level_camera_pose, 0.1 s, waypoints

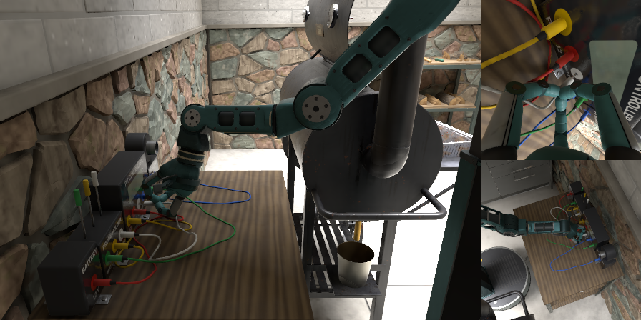R -212 435 809, -62 74 25, -36 -55 75, 0, tips 0 -10 137, 4 3 134, -9 5 137. Base. Camera 1354, -1 37 93, 100 2 0
R447609452438574525464445575000t500500500i500500500m500500500 B500500500

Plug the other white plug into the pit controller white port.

R443608452439575525463445575024t500525476i475486470m529483464
